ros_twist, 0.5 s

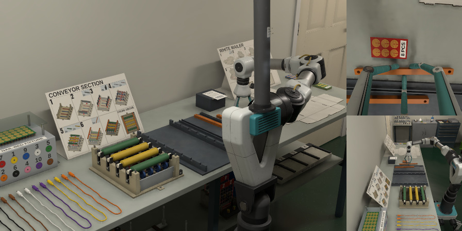R 538 -534 16, 0 -1 -100, -89 45 0, 35, tips 0 -24 200, 20 12 200, -21 12 200. Base. Camera -959 1253 1033, 69 -61 -39, -66 -75 1

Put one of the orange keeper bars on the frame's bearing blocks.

twist: {linear: {x: 0.000, y: 0.000, z: -0.002}, angular: {x: 0.00, y: 0.00, z: 0.00}}
gripper: {position: 0.020}
thumb: {thumb_x: 0.000, thumb_y: 0.012, thumb_z: 0.000}
index: {index_x: -0.009, index_y: -0.007, index_z: 0.000}
middle: {middle_x: 0.009, middle_y: -0.006, middle_z: 0.000}
cmd_vel: {linear: {x: 0.000, y: 0.000}, angular: {z: 0.000}}
